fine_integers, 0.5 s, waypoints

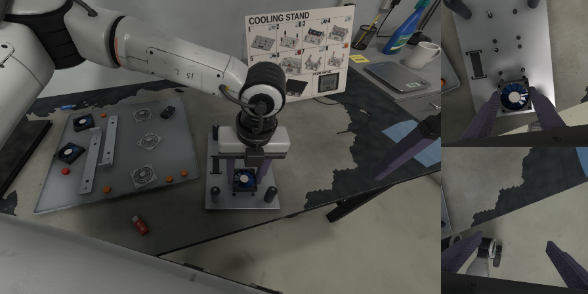R 392 -295 168, 0 0 -100, 0 -100 0, 128. L 380 18 53, 0 0 -100, 25 -97 0, 59. Base. Head 15 52. Camera 143 19 469, 60 16 -78, 25 -97 0
39196,-29492,16763,-31414,0,-1,12800,37981,1797,5255,-31124,-4033,-18,5871,0,0,0,2534,9007

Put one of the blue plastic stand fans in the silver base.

39177,-29481,16751,-31414,-1,0,12800,37981,1797,3455,-31138,-3893,-9,4896,-75,-2,9,2520,9002
